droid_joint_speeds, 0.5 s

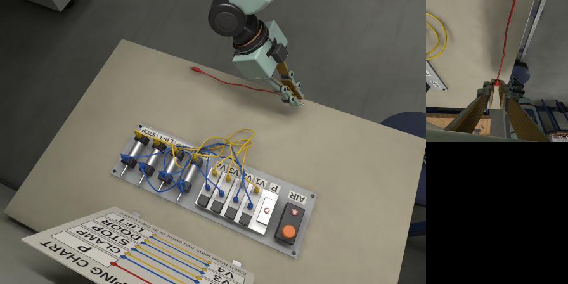R joints -23 56 83 11 76 19, 667 334 84, -58 -5 -81, -2 -100 8, 12. Torso joints 146. Camera 647 814 839, 22 -31 -92, -90 -42 -8

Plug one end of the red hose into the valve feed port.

[-0.38, -0.25, 0.14, -0.34, -0.33, 0.69, 1.00, 0.000]
